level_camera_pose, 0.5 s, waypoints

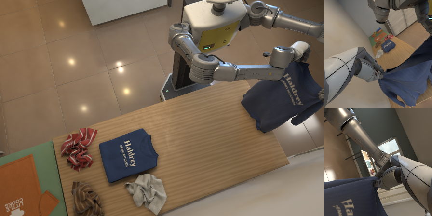R 668 1004 607, 57 82 -7, 57 -33 75, 0, tips 17 41 135, 24 55 136, 7 53 136, -11 51 132. L 737 1004 413, -8 100 -3, 94 8 32, 0, tips 17 -41 135, 26 -54 136, 7 -54 136, -11 -51 132. Base. Camera 2459, 0 94 33, 100 0 0
R667751402557582493557467575000t500500500i500500500m500500500r500500500 L684751353492600497594508532000t500500500i500500500m500500500r500500500 B500500500

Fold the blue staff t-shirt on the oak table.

R658758399557582492558467575000t503526489i497484494m499492496 L675758350495600499594505533001t503474489i495514495m499509495r500499500
